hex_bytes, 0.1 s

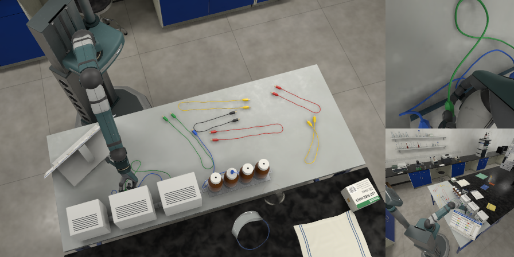R -378 1899 506, -29 49 -82, 71 69 16, 3, tips 17 34 107, 19 58 108, 7 45 62. Base. Camera 1943, -3 91 41, 100 3 0

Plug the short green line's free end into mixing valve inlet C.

7F080380F800800800FFF800800800800800800800800800800800800
